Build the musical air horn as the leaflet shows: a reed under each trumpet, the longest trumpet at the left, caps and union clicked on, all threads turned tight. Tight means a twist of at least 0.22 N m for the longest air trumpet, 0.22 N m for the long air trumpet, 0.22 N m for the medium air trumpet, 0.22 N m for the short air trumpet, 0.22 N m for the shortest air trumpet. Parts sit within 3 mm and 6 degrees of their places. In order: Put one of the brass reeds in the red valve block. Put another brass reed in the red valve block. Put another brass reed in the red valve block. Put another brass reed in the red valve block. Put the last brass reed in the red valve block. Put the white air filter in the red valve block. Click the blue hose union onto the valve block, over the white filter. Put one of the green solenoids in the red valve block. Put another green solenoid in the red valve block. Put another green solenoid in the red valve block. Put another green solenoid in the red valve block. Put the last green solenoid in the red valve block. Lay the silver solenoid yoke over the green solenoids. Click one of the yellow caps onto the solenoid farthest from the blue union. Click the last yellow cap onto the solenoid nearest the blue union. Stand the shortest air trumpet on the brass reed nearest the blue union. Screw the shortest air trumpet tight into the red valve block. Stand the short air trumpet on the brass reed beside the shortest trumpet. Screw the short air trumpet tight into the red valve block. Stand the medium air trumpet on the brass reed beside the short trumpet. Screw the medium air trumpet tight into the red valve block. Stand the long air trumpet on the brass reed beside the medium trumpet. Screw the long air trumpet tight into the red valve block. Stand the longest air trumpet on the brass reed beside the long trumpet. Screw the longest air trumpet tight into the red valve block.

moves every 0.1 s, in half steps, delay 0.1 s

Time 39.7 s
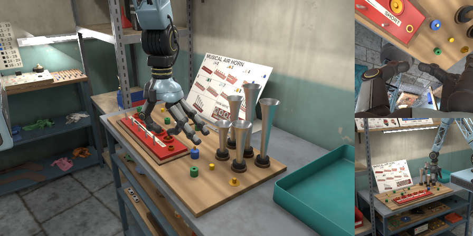C525 R489592426498600492595499469019t500478658i530624657m500520660r470619662e467416393

R520500450496436500500r500503497e515498463
R523502452496436500500r500503497
R525504454496436500500r500503497
R529506456496436498500
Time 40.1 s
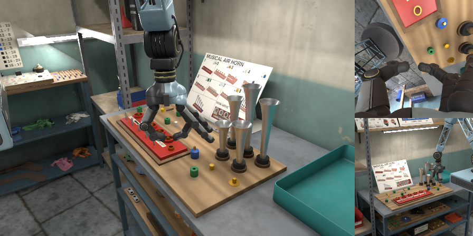C525 R494592416502599490599500517019t500478658i530624657m500520660r470617664e470416386

R533508458498436498500
R535508459498436498500e514506473
R539510461496438498500r500506495e516506473
R542512467498438496500e516510477
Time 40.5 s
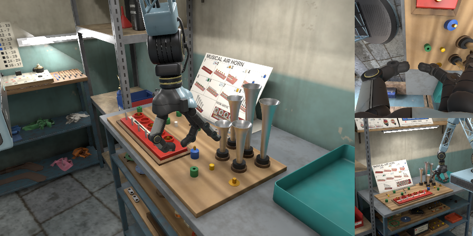C525 R501594407508599490579499561019t500478658i530624657m500520660r470616665e474417380

R546514473498436496500
R548516474498436496500r500505496
R553518480500436496500r500505496
R555520486500436496500r500505496
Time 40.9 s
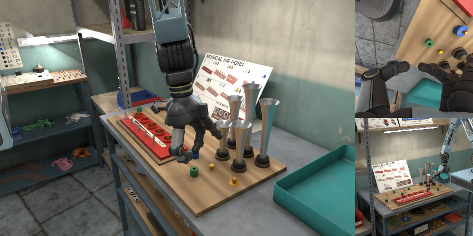C525 R511597401514599494542500591019t500478658i530624657m500520660r470620662e478420374

R558522494500436496500r500504496
R560524498500436496500e534532469
R563526506500438496500e537536463
R565530511502440496500e541544459
